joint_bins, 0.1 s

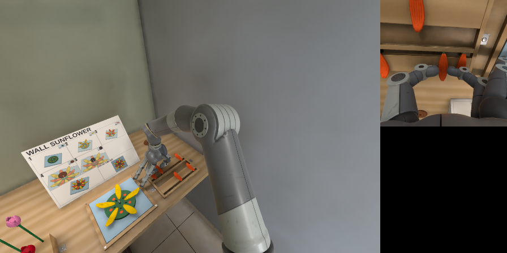R joints -5 43 27 89 -37 62 -106, 614 249 27, -2 2 -100, -60 80 3, 16, tips 0 -22 158, 30 122 160, 0 17 159, -30 124 157. Torso joints 687. Base. Camera 27 146 751, 80 -10 -60, -13 -99 0

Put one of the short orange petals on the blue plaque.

128 124 130 128 128 133 123 1 128 128 127 128 128 129 128 128 128 128 128 128 128 128 128 128
